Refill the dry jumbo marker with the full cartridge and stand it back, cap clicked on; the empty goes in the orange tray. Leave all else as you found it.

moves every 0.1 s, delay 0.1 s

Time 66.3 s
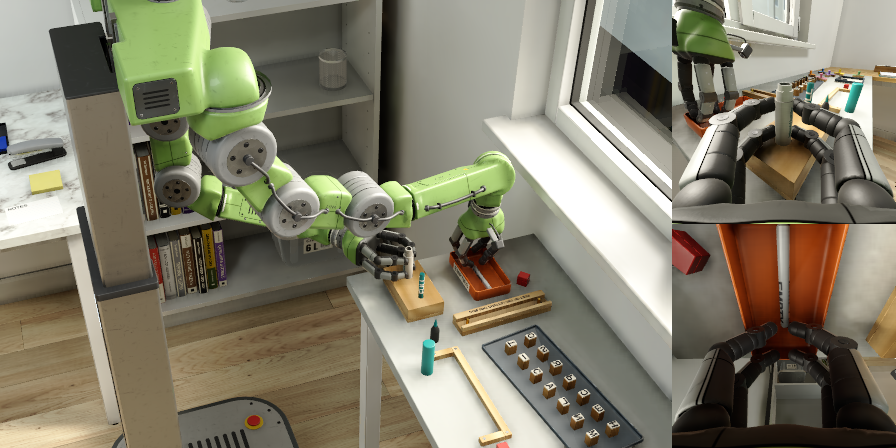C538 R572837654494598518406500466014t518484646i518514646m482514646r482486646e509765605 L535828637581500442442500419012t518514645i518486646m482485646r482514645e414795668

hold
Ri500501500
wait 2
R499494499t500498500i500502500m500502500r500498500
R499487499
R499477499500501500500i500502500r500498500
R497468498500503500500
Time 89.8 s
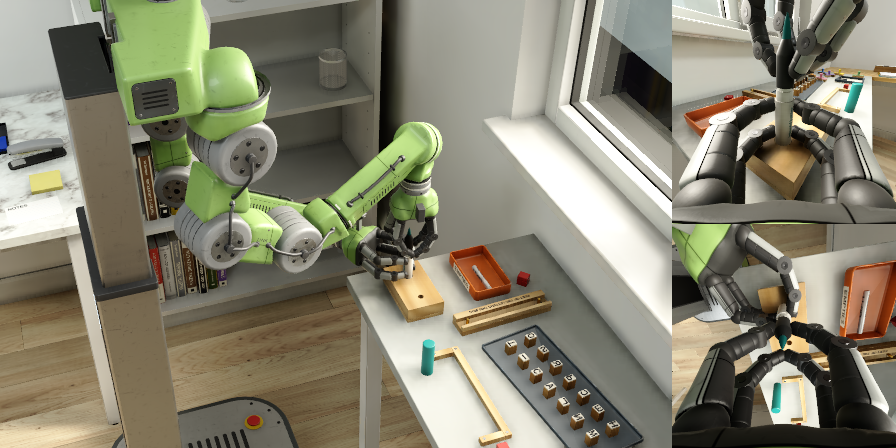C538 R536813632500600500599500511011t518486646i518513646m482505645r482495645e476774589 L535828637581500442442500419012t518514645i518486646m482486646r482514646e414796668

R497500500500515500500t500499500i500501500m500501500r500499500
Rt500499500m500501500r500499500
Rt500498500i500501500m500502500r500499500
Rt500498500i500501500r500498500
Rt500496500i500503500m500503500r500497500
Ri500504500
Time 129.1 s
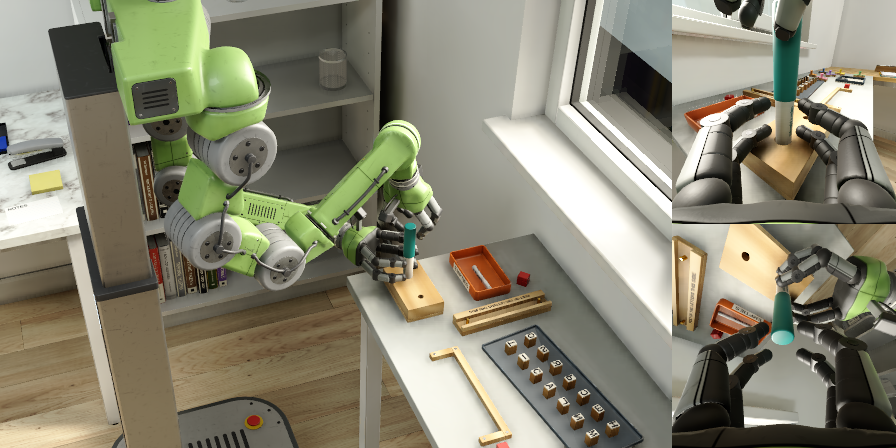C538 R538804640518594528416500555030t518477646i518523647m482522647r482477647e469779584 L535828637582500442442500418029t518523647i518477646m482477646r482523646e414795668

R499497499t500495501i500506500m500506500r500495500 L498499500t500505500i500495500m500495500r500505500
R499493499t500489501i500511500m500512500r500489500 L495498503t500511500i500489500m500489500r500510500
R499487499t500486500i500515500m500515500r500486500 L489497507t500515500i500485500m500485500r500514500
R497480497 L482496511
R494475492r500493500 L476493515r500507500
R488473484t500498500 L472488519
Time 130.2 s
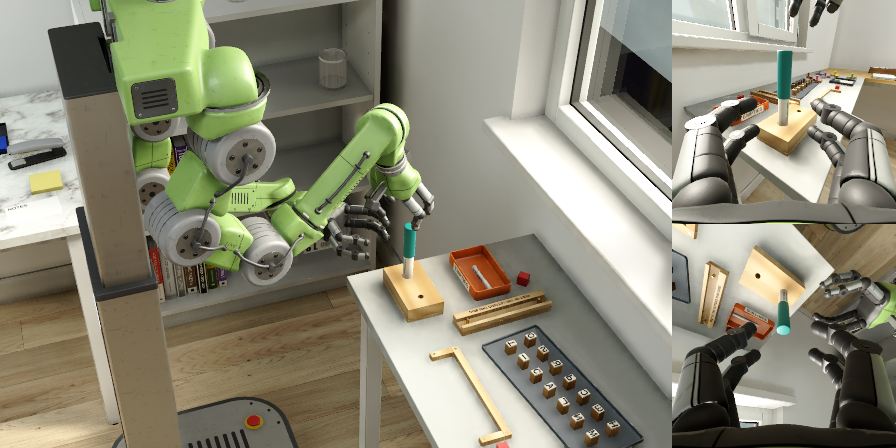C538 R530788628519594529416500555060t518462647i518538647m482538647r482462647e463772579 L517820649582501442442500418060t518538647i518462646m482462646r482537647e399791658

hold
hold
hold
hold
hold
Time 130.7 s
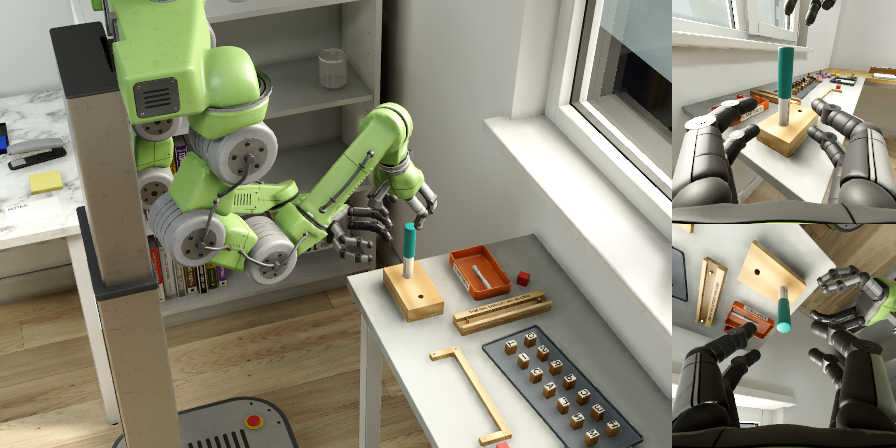C538 R532789631518594528416500555060t518462647i518538647m482538647r482462647e465773580 L519822648582501442442500418060t518538647i518462646m482462646r482537647e401792660

hold
hold
hold
hold
hold
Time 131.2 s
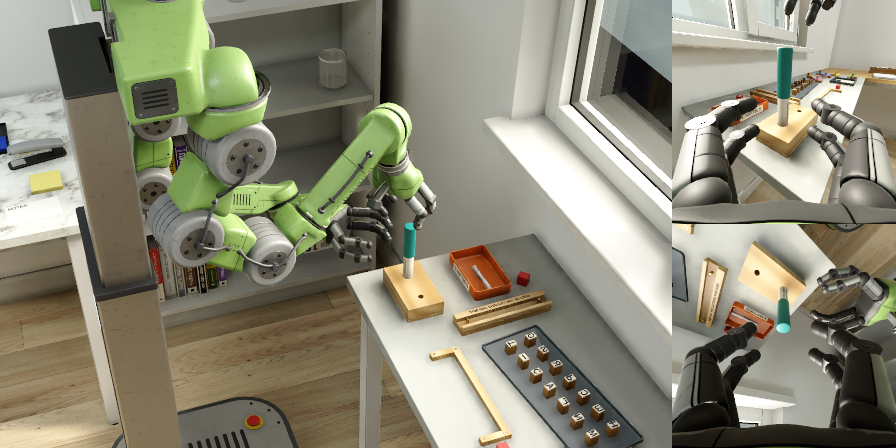C538 R532789631519594529416500555060t518462647i518538647m482538647r482462647e465773580 L519822648582501442442500418060t518538647i518462646m482462646r482537647e400792660

hold
hold
hold
hold
hold
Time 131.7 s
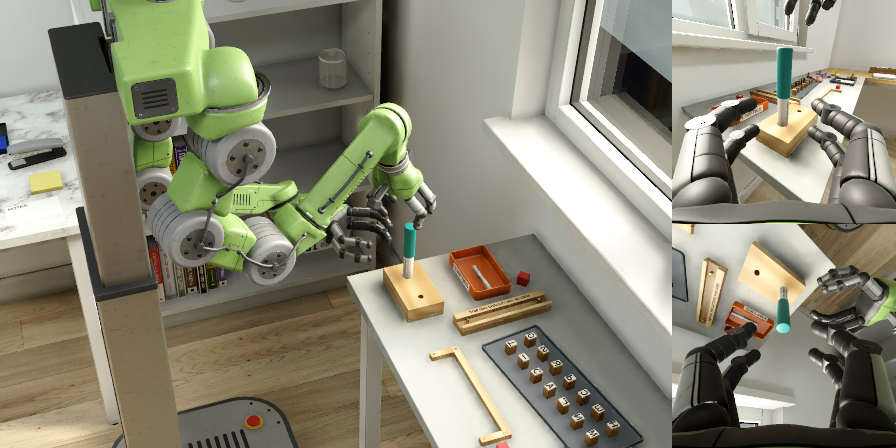C538 R532789631519594529416500555060t518462647i518538647m482538647r482462647e465773580 L519822648582501442442500418060t518538647i518462646m482462646r482537647e400792660

hold
hold
hold
hold
hold
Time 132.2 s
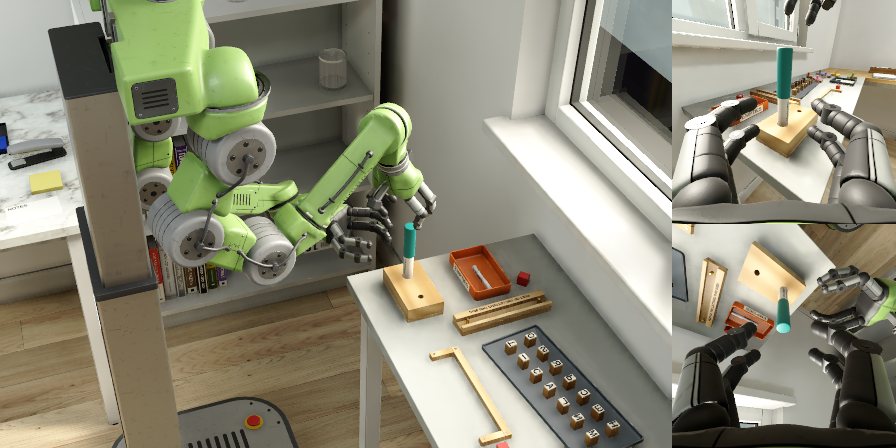C538 R532789631519594529416500555060t518462647i518538647m482538647r482462647e465773580 L519822648582501442442500418060t518538647i518462646m482462646r482537647e400792660

done
